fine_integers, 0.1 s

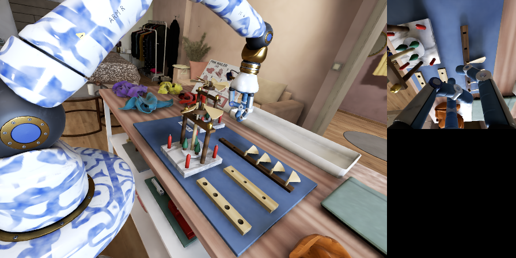R 600 48 181, -2 0 -100, 79 -61 -1, 28, tips 0 28 102, 16 9 147, -17 10 147. Base. Camera 129 -324 408, 54 70 -47, 82 -55 14
59996,4833,18137,-28116,-13783,197,2823,0,2841,10226,1631,914,14688,-1670,956,14689,0,0,0

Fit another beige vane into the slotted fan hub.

61919,3506,16110,-26801,-16178,22,2828,0,2853,10183,1616,916,14691,-1762,990,14683,-2,3,0
